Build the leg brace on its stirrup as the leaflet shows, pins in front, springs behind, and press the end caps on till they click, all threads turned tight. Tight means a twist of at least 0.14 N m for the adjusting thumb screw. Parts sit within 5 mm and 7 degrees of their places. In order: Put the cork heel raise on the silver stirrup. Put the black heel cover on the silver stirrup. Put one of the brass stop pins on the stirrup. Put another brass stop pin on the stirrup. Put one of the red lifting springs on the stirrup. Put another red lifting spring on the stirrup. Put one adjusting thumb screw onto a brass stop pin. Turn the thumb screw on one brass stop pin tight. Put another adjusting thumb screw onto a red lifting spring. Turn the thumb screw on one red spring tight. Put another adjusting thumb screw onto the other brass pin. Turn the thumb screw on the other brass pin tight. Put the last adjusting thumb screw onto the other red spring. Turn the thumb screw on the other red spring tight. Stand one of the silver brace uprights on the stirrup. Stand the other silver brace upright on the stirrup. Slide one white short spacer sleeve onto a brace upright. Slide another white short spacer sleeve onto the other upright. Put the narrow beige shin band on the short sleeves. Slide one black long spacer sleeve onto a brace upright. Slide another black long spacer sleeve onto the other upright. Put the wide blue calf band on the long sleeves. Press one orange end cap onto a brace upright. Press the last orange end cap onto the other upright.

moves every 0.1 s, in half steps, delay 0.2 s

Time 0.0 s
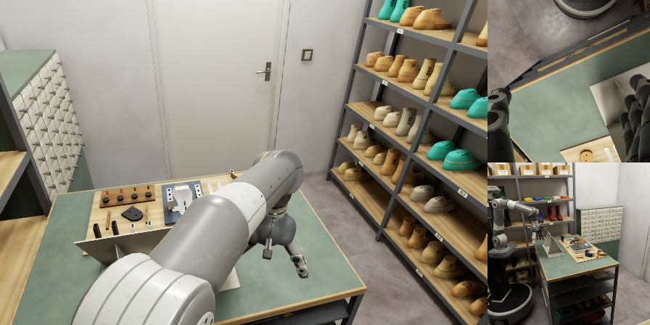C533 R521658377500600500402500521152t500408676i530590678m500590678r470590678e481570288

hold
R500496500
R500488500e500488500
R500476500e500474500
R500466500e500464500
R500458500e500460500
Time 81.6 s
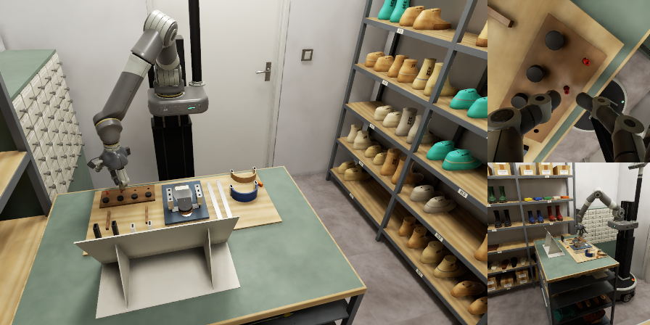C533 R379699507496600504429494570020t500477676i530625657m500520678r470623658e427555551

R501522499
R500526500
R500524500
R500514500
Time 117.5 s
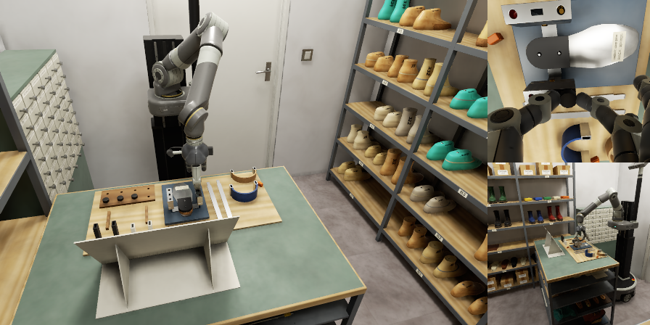C533 R461684495500600500486500599019t500477676i530595677m500519678r470594676e472558575

Rt500501500m500500501
Rt500498500m500502500
Rt500497500m500503500
Rt500496500m500504499
Rt500496500
Rt500498500i500510495m500504500r500510495
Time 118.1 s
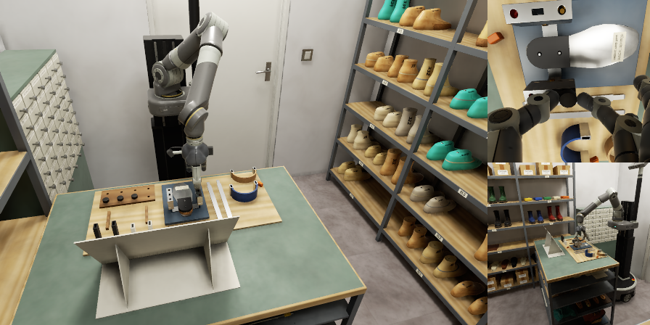C533 R461684495500600500485500599025t500474676i530595677m500522678r470594676e472558575

Ri500517491r500517491
R500500500500484500500i500519489r500517491
R500500500500456500500i500516489r500519487
R497500500500430500500i500513490r500514490
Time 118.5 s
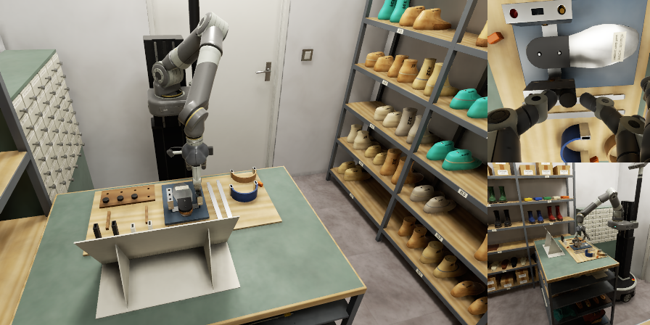C533 R462684495500600500480500598031t500472676i530609669m500526678r470608669e471558575

R497498500500410500500i500511491r500512491
R499498499500402500500
R501500499500400500500
R500500500500400500500
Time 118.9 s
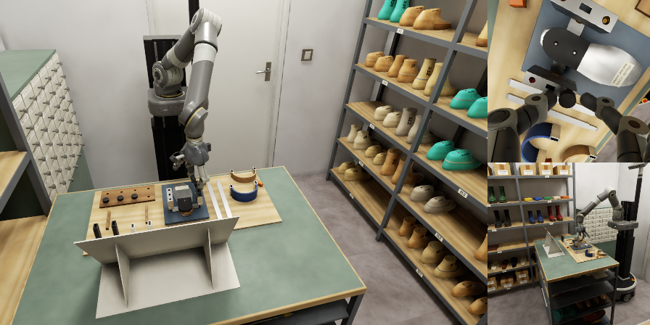C533 R461684494500600500425500566031t500472676i530623659m500526678r470624658e464553572

R499498499500400500500i500501499
R500498500501400499500
R500500500501400499500
R500500500500400500500
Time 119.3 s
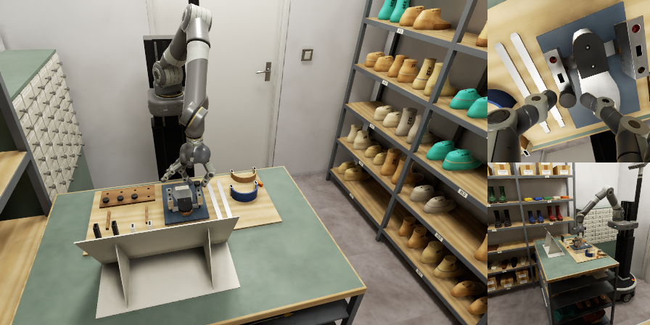C533 R461684494500600500400500494031t500472676i530624657m500526678r470624657e455550569

R500500500500402500500
R500500500501402499500
R499500499501400499500
R500498497500400500500
